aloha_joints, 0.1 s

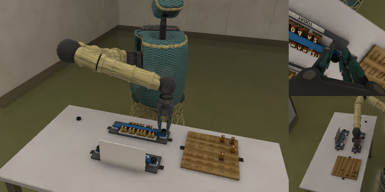R joints 119 33 68 121 108 74 -92, 585 -28 946, 1 0 -100, 12 99 0, 25. Torso joints 544. Base. Camera 1622 -180 1703, -87 4 -49, 3 100 2
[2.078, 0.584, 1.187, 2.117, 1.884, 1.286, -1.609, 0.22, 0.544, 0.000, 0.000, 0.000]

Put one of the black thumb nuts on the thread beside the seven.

[2.073, 0.581, 1.184, 2.117, 1.879, 1.282, -1.607, 0.13, 0.544, 0.000, 0.000, 0.000]
